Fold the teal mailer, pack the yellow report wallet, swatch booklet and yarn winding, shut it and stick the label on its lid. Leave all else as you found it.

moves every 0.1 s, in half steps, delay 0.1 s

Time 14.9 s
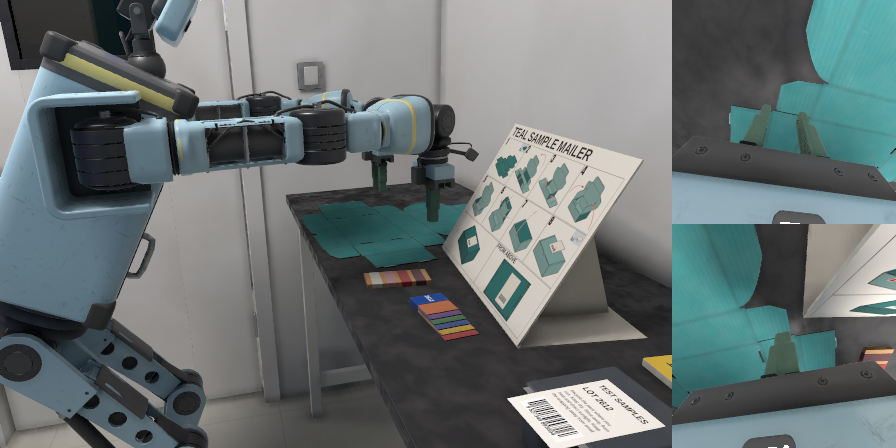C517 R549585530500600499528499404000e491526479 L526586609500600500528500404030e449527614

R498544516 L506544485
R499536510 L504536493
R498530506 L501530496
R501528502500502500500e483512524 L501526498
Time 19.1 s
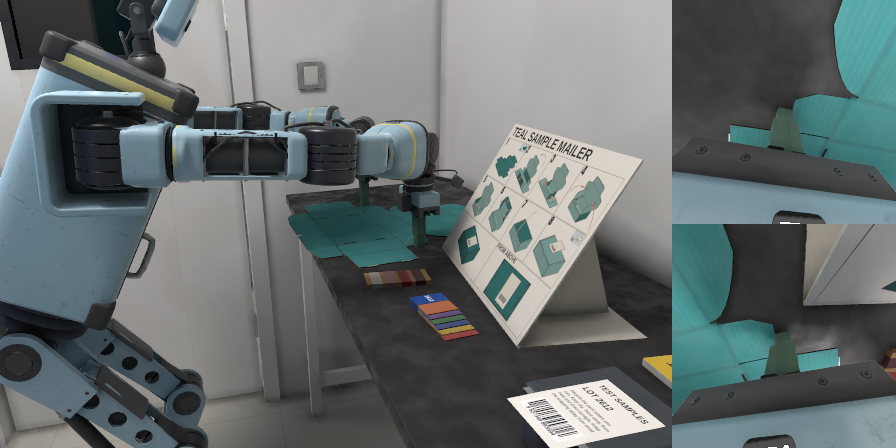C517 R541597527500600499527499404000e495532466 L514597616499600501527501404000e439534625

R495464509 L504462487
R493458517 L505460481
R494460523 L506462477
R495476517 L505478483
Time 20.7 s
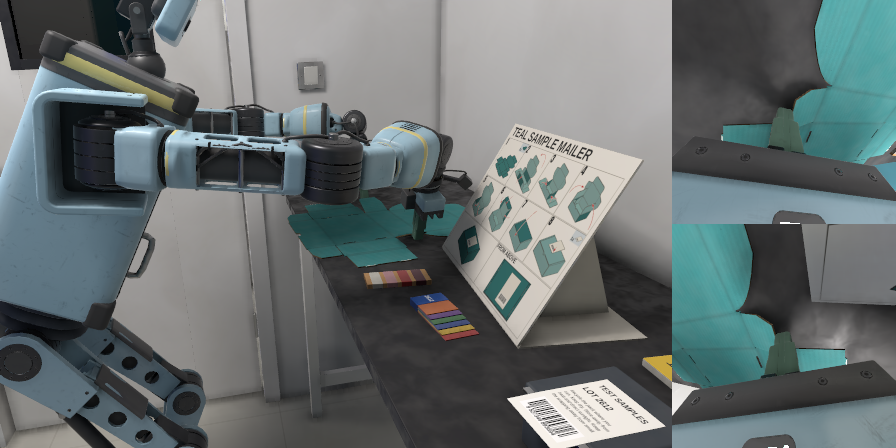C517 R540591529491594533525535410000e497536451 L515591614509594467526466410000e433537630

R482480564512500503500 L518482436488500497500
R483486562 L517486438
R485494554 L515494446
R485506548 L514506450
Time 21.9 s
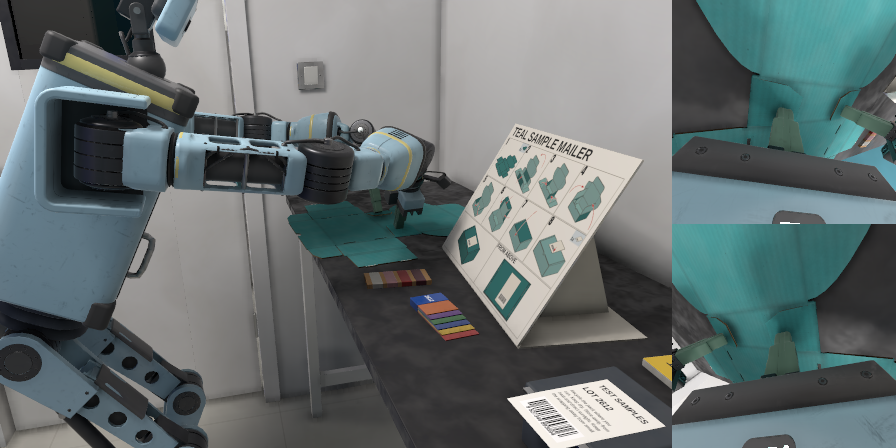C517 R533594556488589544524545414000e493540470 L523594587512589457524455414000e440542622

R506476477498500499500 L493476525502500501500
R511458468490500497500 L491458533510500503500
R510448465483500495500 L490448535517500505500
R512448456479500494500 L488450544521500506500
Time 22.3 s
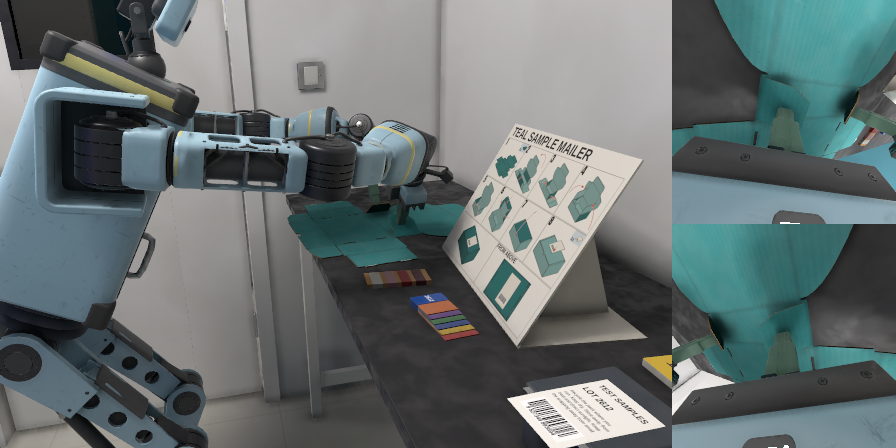C517 R534589551489591541525542413000e494537467 L522589591512591459525458413000e439539624

R514458448478500496500e506454485 L484460552521500508500
R510478465486500498500 L490476535513500504500
R503492488
L500500500
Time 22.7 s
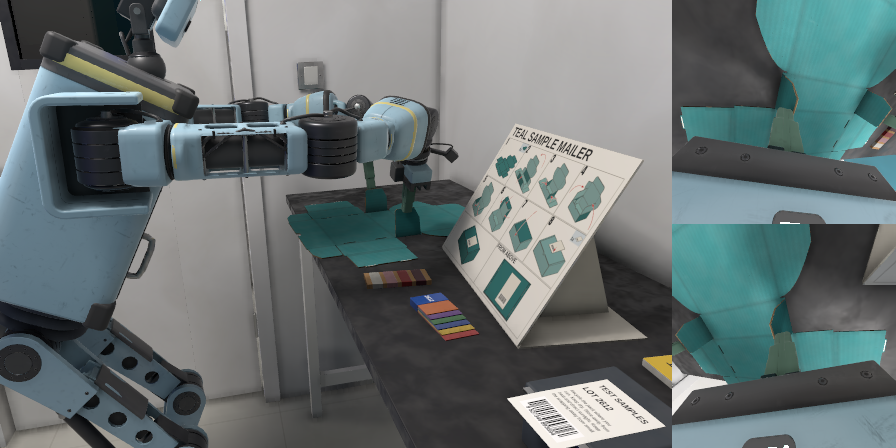C517 R536581543492596529526530408000e496528464 L519581600508596472526471408000e438532626

hold
hold
hold
R471474477495524505500 L495486503495474509540
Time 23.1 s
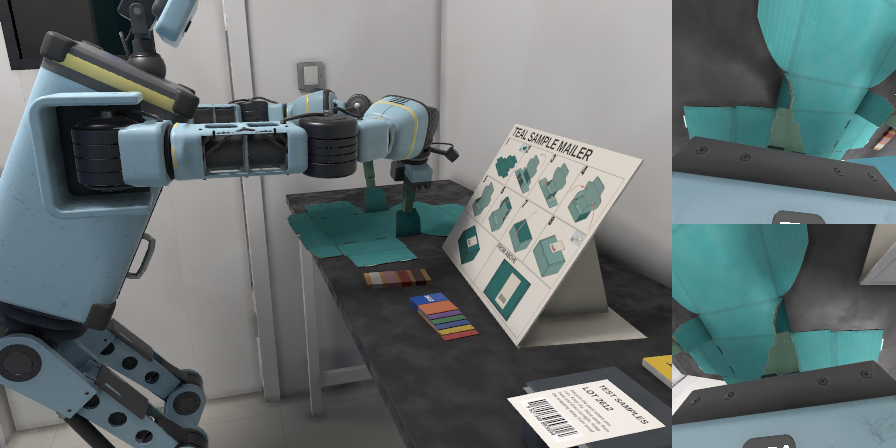C517 R537581542492596528526529408000e496528464 L519580600508596472526471408000e438532626

R441452457491550510500 L491470504493448517540
R423460464492562506500 L488468497493440519540e491478510
R411488490495564503500 L491478489491440518540
R407504507498564499500 L494492484491440518538
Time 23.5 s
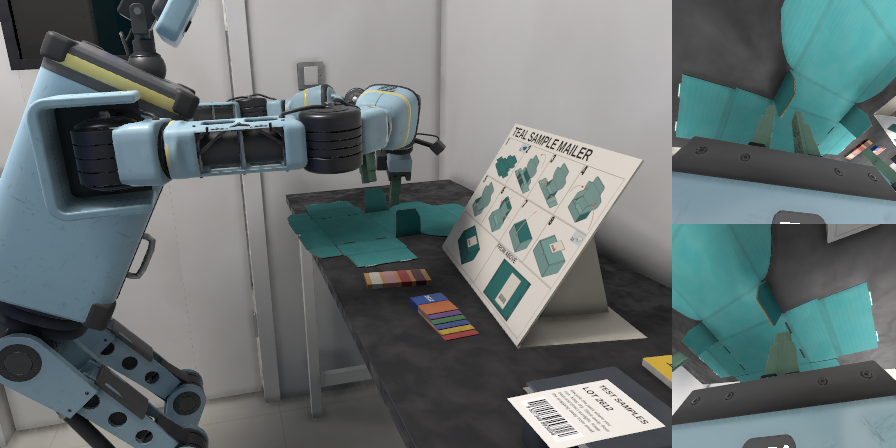C517 R524574536497597525490525404000e497523450 L517575600508595471560472425039e437528628

R405510513501562498500 L499502473493442519500
R403512515501562498500 L499508465493442519500
R403512515498562499500 L499510460493444519500
R402512516498562499500 L500512463493444519500
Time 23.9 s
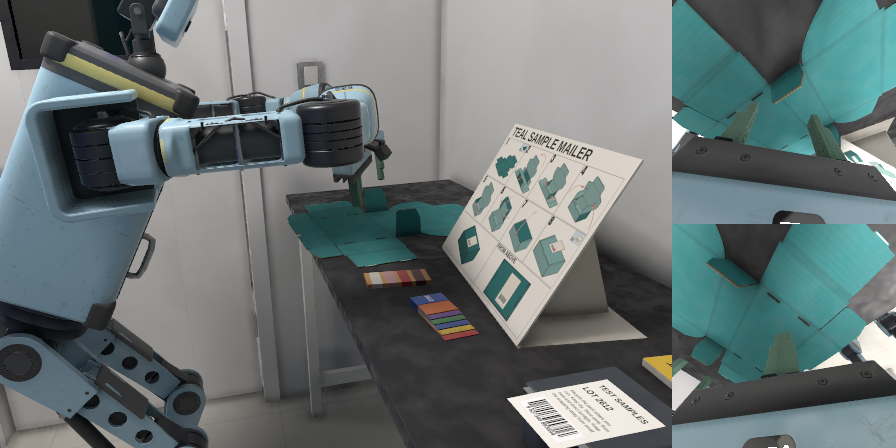C517 R503576539510597523449525418000e497520450 L517576594508595469589479460070e437529627

R398514517499566498500e495500555 L501512461492440521500
R396514515501568498500e491506570 L501512459490438520500
R398512515501566498500 L501512459491440518500
R408512512499560498500 L499514465493446519500
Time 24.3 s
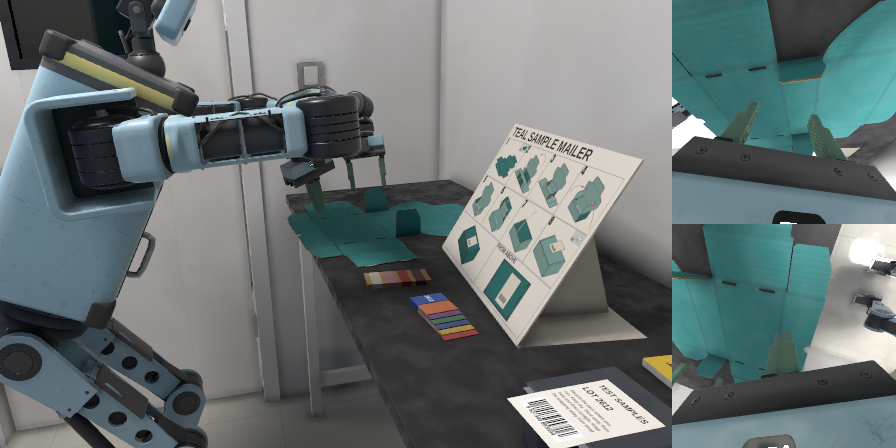C517 R484578542520597515420525446000e496520460 L517578586509594468600490498070e439529626

R437506510499540498500 L501506475495464511500
R468504504500520500500 L501504488498482506500
R490502499500508500500 L501502496499492502500
R498502499
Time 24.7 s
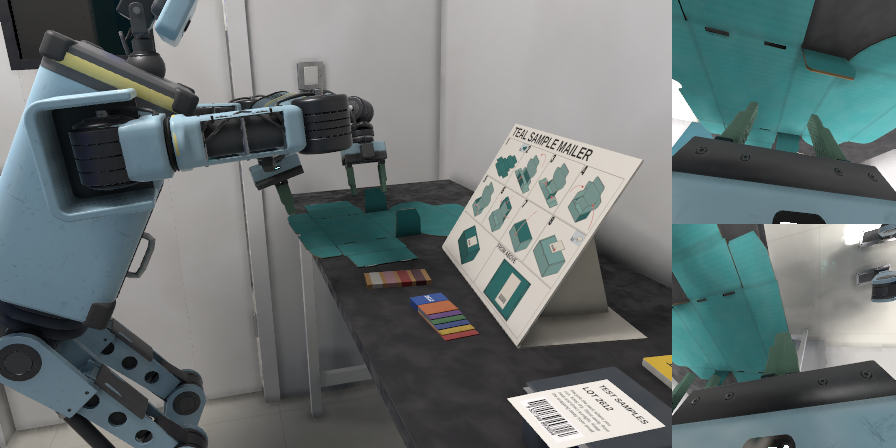C517 R469580544525597507407526473000e493520473 L517580581509594467596500526070e440530625

hold
hold
hold
hold
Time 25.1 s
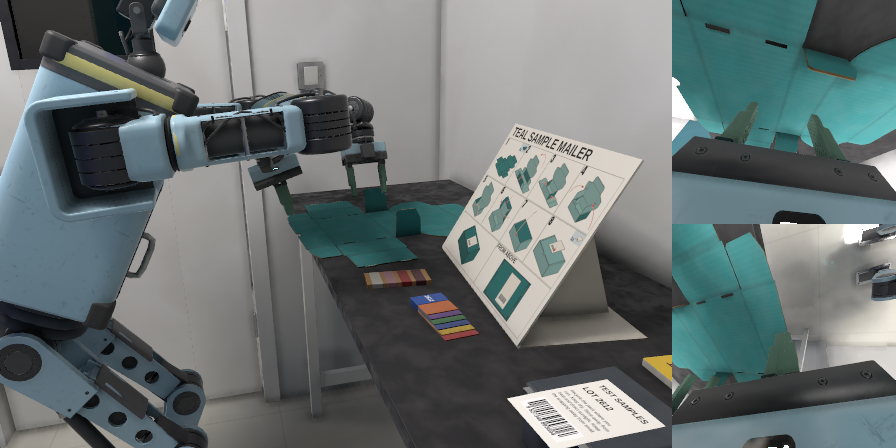C517 R469580544525597507407526474000e493521473 L517580580510594467596500528070e439530625

R498530499502500494500 L503528488
R497560497503500488500 L508556477
R497574497504500487500 L511568474
R497570497504500487500 L510560480
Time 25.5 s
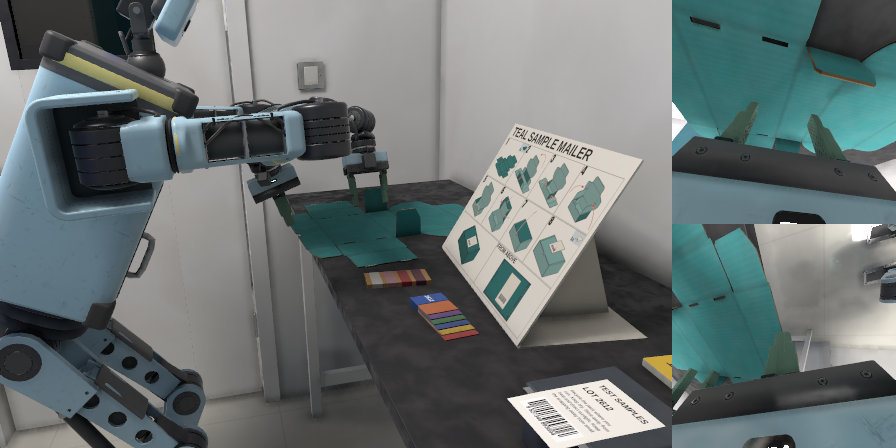C517 R469588543530595508409531474000e493524474 L518588577509594467596500527070e441533623

R495572496504498487500 L504550485500498500500
R499568498505498489500 L503538488
R518550503505500491500 L501522496500500500500
R533530507502500494500
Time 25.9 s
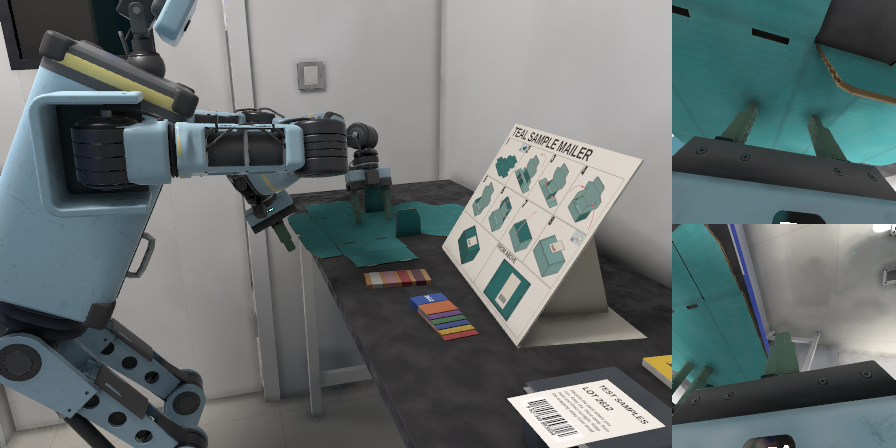C517 R468603543539592511412540475000e492532477 L519596575509594467596500528070e442538620

R529506508
R513486504
R506468502
R506460502
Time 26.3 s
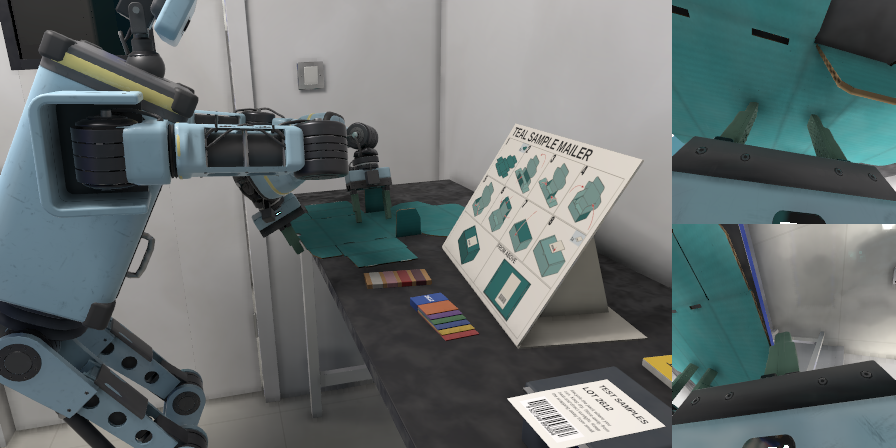C517 R473603544540591512413542475000e492532476 L519596575509594467596500528070e442538620

R512458503501500498500
R517458505501500496500
R523454506502500494500e504464495 L501514498
R530452510502500494500e501462496
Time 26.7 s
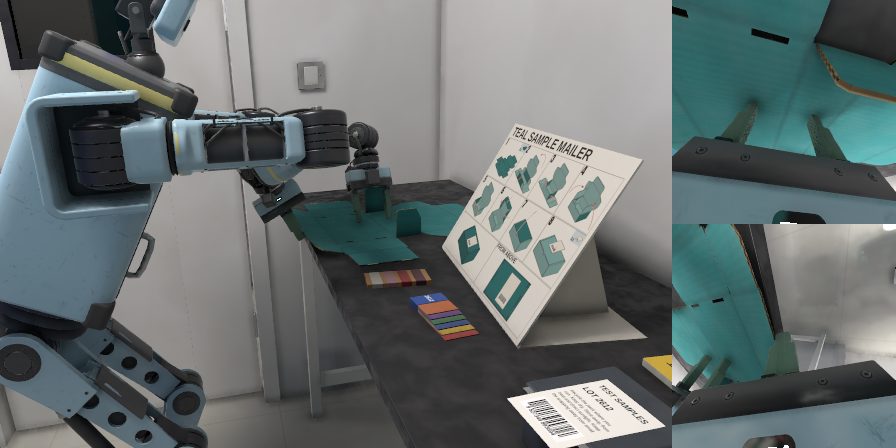C517 R475594544541590512413543474000e493527475 L519596574509594467596501528070e443538620

R541454516504502493500
R553462519505502491500
R559478518504500487500
R561490519504500485500
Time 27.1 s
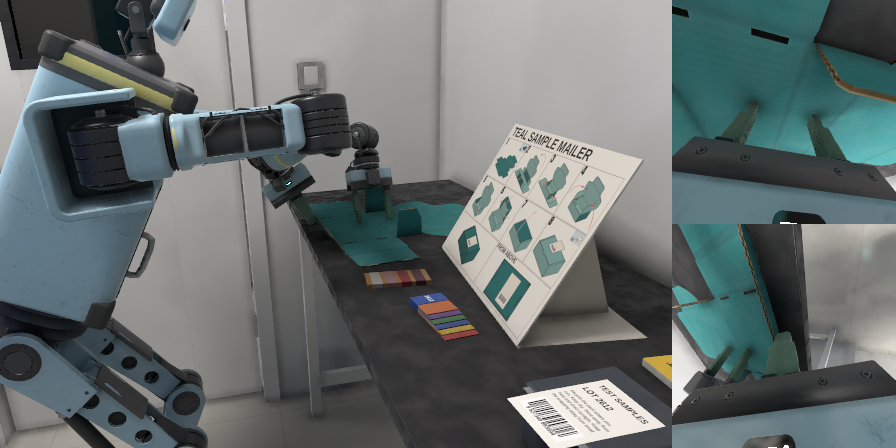C517 R483586547546588513416548476000e493521473 L519596575509594467596500528069e443538620

R561506519504500487500
R557520518504500487500
R548532513
R539538511
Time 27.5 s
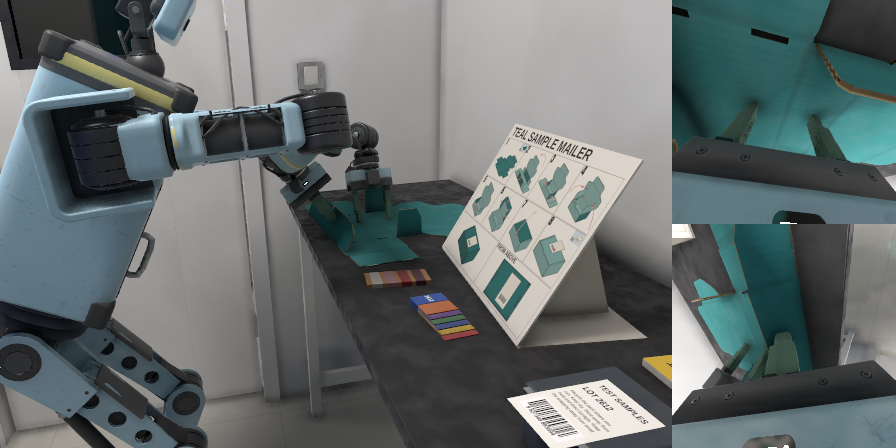C517 R494587550555582516421557477000e493521473 L519596575509594467596500528069e443538620

R525534507
R513526504
hold
R504516499499500504500
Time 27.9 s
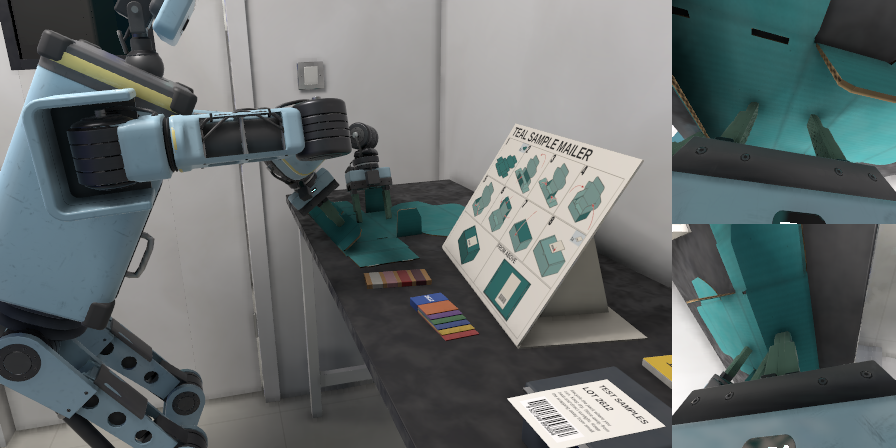C517 R498590551556581516422558477000e493523473 L519596575510594467596500528069e443538620

R485496494496500515500
R464474488493500527500
R447470483489500532500
R440480483489500532500
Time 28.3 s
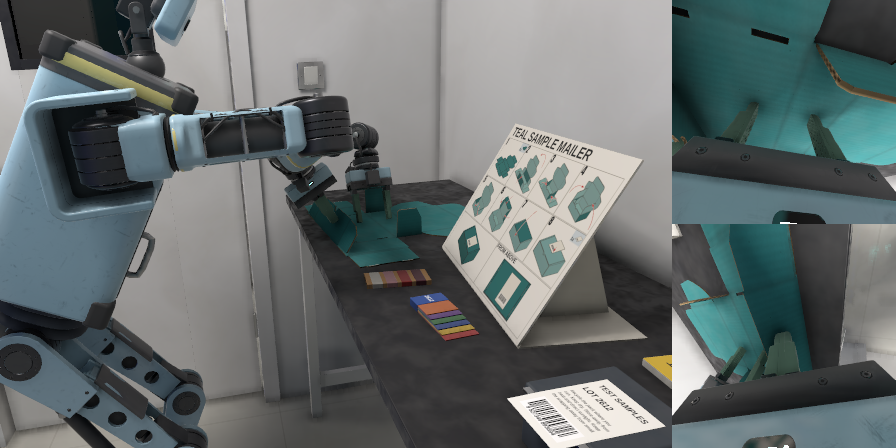C517 R493587550545588513415547475000e494522472 L519596575509594467596500528069e443538620

R438496483491500533500
R442506484491500531500
R464508488495500519500
R487504496e499496502
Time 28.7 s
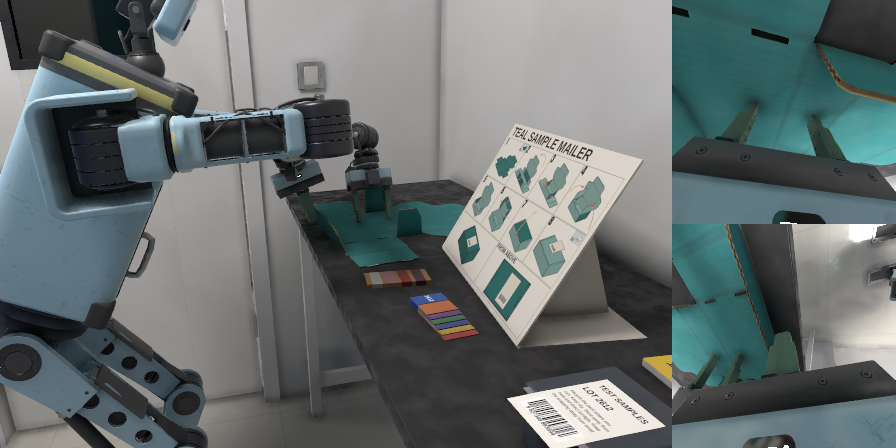C517 R480586546525597507407526473000e494522471 L519596575509594467596500528069e443538620

hold
hold
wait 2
R502502501
R502504499
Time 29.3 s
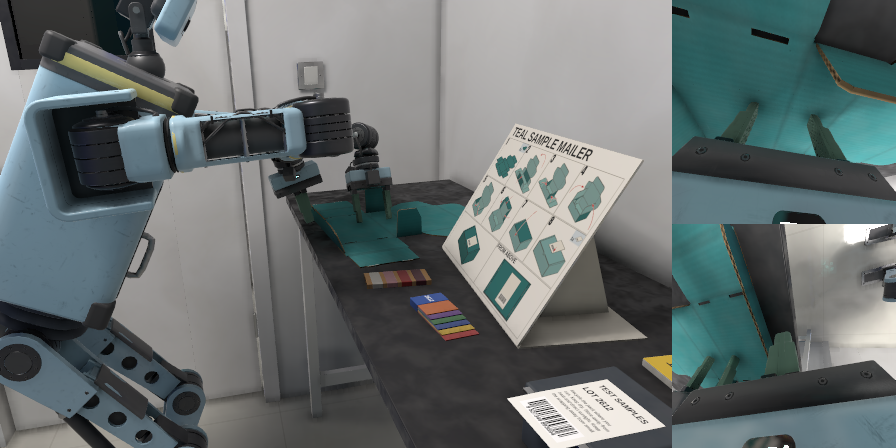C517 R480586546524597507407525473000e494522471 L519596575509594467596500528069e443538620

hold
R502502501
hold
hold
R503504474509498511540
